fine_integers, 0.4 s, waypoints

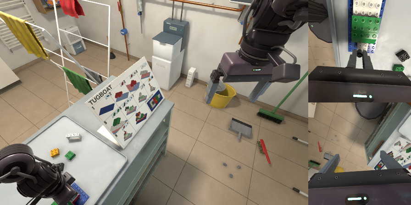R 387 -217 424, 0 0 -100, 0 100 0, 110. L 246 302 72, 0 0 -100, 59 81 0, 14. Base. Camera 133 -2 701, 66 -3 -75, -4 -100 0
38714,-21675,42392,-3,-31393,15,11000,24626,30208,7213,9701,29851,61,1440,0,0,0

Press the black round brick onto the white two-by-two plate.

38686,-21701,42400,-4,-31406,2,11000,24659,30106,5768,9692,29854,64,0,3,0,-3
